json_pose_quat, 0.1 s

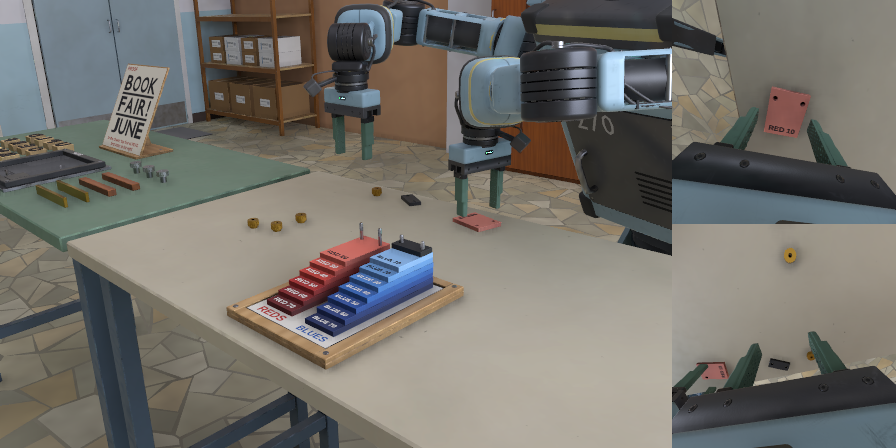R 461 -324 129, 0 -1 -100, 32 -95 1, 66. L 290 -140 37, 0 0 -100, 99 10 0, 69. Base. Camera 994 852 434, -36 -87 -33, -92 40 -5
{"right": {"position": [0.461, -0.324, 0.129], "rotation": [0.006, 0.987, 0.162, -0.002], "gripper": 0.066}, "left": {"position": [0.290, -0.140, 0.037], "rotation": [0.000, -0.669, -0.743, 0.001], "gripper": 0.069}, "base": [0.000, 0.000, 0.000]}

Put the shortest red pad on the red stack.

{"right": {"position": [0.461, -0.323, 0.129], "rotation": [0.006, 0.987, 0.163, -0.002]}, "left": {"position": [0.292, -0.142, 0.035], "rotation": [0.000, -0.668, -0.744, 0.001]}}
